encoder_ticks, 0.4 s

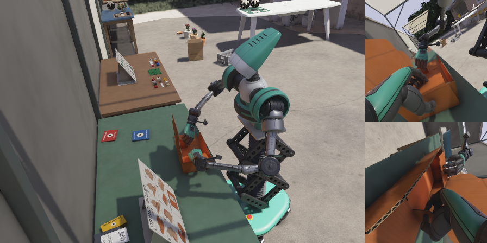R joints 19 56 -41 122 48 -37 -50, 442 -115 33, 61 -1 -80, 5 100 2, 0, tips 16 34 107, 20 48 107, 6 45 63, -10 43 56, -22 42 50. L joints 24 41 -26 97 105 -75 -69, 410 108 68, -10 -44 -89, -2 90 -44, 53, tips 16 -16 125, 22 -82 126, 5 -87 125, -12 -84 121, -28 -90 109. Torso joints 253. Base. Camera 722 1332 1122, -16 -83 -53, -97 24 -8
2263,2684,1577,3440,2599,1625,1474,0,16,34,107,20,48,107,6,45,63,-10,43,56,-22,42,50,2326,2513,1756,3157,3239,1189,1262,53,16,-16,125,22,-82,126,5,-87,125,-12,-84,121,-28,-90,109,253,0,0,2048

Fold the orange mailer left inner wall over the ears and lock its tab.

2274,2674,1568,3423,2612,1622,1462,0,20,50,95,24,30,91,6,45,63,-10,43,56,-22,42,50,2390,2496,1690,3104,3185,1143,1341,40,16,-17,124,21,-78,126,4,-83,125,-12,-84,122,-28,-91,109,251,0,0,2048
